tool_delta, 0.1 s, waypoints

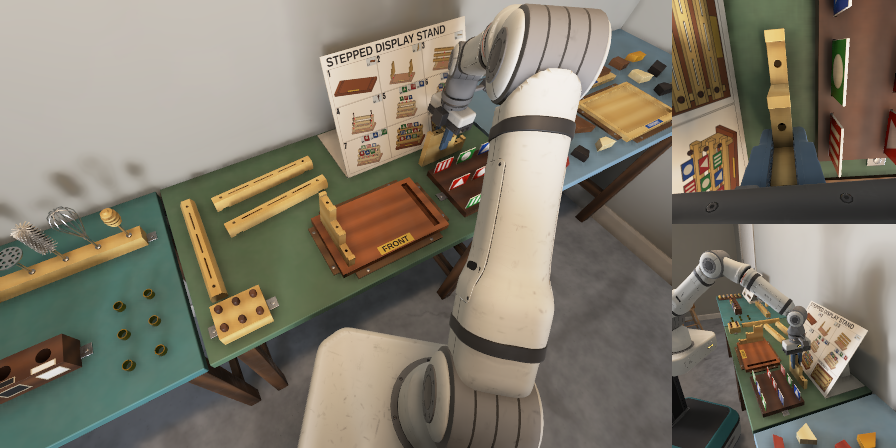R 281 607 664, 0 100 -1, 49 0 -87, 16. Camera 673, 0 83 55, 100 0 0

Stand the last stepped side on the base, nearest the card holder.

R497502467501500501484
